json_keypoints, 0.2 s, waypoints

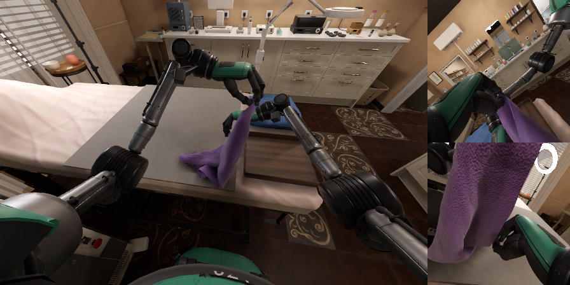R 552 28 911, -26 38 -89, 22 92 33, 8, tips 15 37 123, 21 59 124, 4 61 125, -12 57 122, -28 59 109. L 491 -28 1108, -5 -57 -82, 6 82 -57, 0, tips 18 -42 123, 21 -57 125, 4 -55 124, -12 -52 122, -28 -54 109. Base. Head 10 42. Camera 122 15 1328, 67 13 -73, 17 -98 -2
{"right": {"points": [584.1, -17.8, 1017.7, 549.4, 15.4, 906.8, 555.5, 40.7, 915.9], "thumb": [15.4, 37.4, 123.0], "index": [21.1, 59.0, 124.5], "middle": [3.9, 61.0, 124.7], "ring": [-12.4, 57.4, 121.9], "little": [-27.9, 59.3, 109.4]}, "left": {"points": [497.0, 40.3, 1207.0, 492.1, -19.5, 1102.6, 490.8, -35.9, 1114.0], "thumb": [17.6, -42.4, 123.0], "index": [21.1, -57.0, 125.3], "middle": [3.7, -55.0, 124.4], "ring": [-12.4, -51.5, 121.8], "little": [-27.9, -53.6, 109.1]}, "base": [0.0, 0.0, 0.000], "head": [0.175, 0.734]}

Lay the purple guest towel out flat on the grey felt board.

{"right": {"points": [583.5, -18.9, 1017.2, 548.6, 13.3, 906.1, 555.2, 40.5, 915.8], "thumb": [15.4, 34.4, 124.9], "index": [21.1, 60.0, 125.5], "middle": [4.1, 60.6, 124.7], "ring": [-12.4, 58.4, 121.9], "little": [-27.9, 60.3, 109.4]}, "left": {"points": [497.0, 40.2, 1207.1, 492.0, -19.7, 1102.7, 490.7, -36.1, 1114.1], "thumb": [16.3, -52.4, 119.0], "index": [20.6, -49.2, 122.4], "middle": [3.9, -52.7, 123.5], "ring": [-12.4, -51.4, 121.8]}, "base": [0.0, 0.1, 0.000]}
